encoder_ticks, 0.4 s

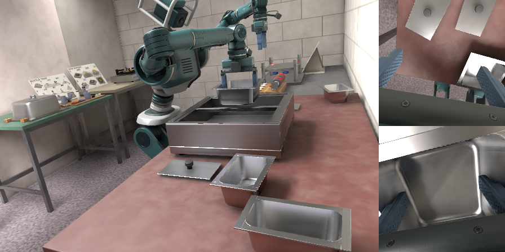R joints 115 54 -106 112 -74 89 -33, 414 -229 170, -1 0 -100, 100 -1 -1, 103. L joints 135 47 -112 100 -59 98 -131, 421 231 298, 0 0 -100, 0 -100 0, 110. Torso joints 305. Base. Camera 698 -1274 383, -43 86 -29, 90 40 -14
3352,2658,847,3322,1201,3065,1671,103,3587,2583,775,3182,1380,3160,556,110,305,0,0,2048

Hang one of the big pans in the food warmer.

3307,2523,862,3158,1198,3050,1647,108,3587,2583,775,3183,1380,3160,557,110,306,0,0,2048
